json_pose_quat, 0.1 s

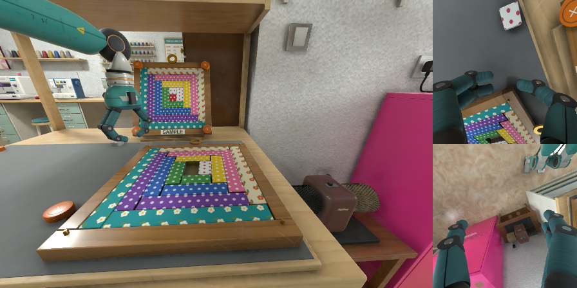R 294 -419 334, 0 0 -100, 0 100 0, 126, tips 0 -75 146, 12 74 147, -12 74 147. L 495 390 51, -4 0 -100, 98 -19 -4, 35, tips 0 27 129, 12 -25 131, -12 -25 131. Base. Head 18 22. Camera 188 28 197, 88 28 -37, 30 -95 0
{"right": {"position": [0.294, -0.419, 0.334], "rotation": [0.000, 0.001, -1.000, 0.001], "gripper": 0.126, "thumb": [0.000, -0.075, 0.146], "index": [0.012, 0.074, 0.147], "middle": [-0.012, 0.074, 0.147]}, "left": {"position": [0.495, 0.390, 0.051], "rotation": [0.014, -0.770, -0.638, 0.014], "gripper": 0.035, "thumb": [0.000, 0.027, 0.129], "index": [0.012, -0.025, 0.131], "middle": [-0.012, -0.025, 0.131]}, "base": [0.000, 0.000, 0.000], "head": [0.309, 0.384]}

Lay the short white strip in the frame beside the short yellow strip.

{"left": {"position": [0.507, 0.446, 0.048], "rotation": [0.017, -0.696, -0.718, 0.014], "thumb": [0.000, 0.026, 0.129]}}
